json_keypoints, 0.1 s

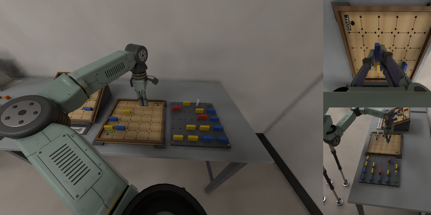R 711 130 111, 0 -1 -100, -100 0 0, 11. Base. Camera 239 5 495, 74 4 -67, 6 -100 0
{"arm": {"points": [710.8, 131.1, 231.1, 726.8, 130.2, 111.2, 695.8, 130.1, 111.1]}, "base": [0.0, 0.0, 0.000]}

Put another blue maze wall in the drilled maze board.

{"arm": {"points": [707.0, 167.4, 216.1, 717.3, 167.0, 96.1, 697.1, 167.0, 96.1]}, "base": [-0.1, -0.2, 0.000]}
